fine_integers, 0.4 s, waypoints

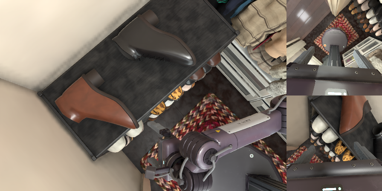R 484 -247 1012, 49 -35 -80, 8 -90 44, 110. L 295 33 1170, 0 0 -100, 0 -100 0, 110. Camera 508 -280 1912, 1 -12 -99, -100 -7 -1
48401,-24729,101217,26292,2570,6654,11000,29492,3290,117018,-31391,-3,30,11000

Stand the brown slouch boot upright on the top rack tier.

57670,-32880,105088,29221,-2623,7991,11000,29609,3315,116976,-31400,-4,23,11000
